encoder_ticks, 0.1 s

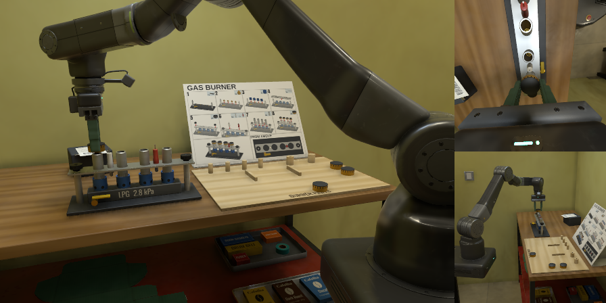R joints -66 57 41 0 82 142, 398 599 150, 0 0 -100, -97 -25 0, 38. Torso joints 435. Base. Camera -409 337 325, 97 -6 -24, -6 -100 -1
1297,2694,2514,2046,2984,3660,38,435,0,0,2048

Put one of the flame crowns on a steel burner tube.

1296,2698,2526,2046,2968,3660,0,435,0,0,2048
